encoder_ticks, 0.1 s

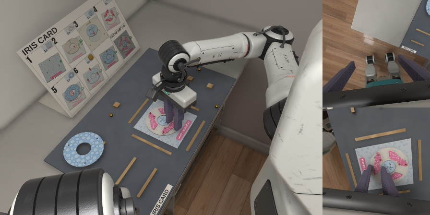R joints -51 73 56 129 -94 100 -17, 273 -432 25, -1 2 -100, 66 -75 -2, 27. L joints 129 16 -91 93 -52 97 -101, 357 18 270, 0 0 -100, 0 -100 0, 128. Torso joints 293. Base. Camera 292 77 718, 2 -63 -77, -100 -1 -2
1472,2879,2690,3515,977,3190,1860,27,3512,2227,1015,3105,1455,3155,903,128,293,0,0,2048

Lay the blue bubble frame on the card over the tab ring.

1472,2879,2690,3515,977,3190,1860,27,3512,2227,1015,3105,1455,3155,903,128,293,0,0,2048
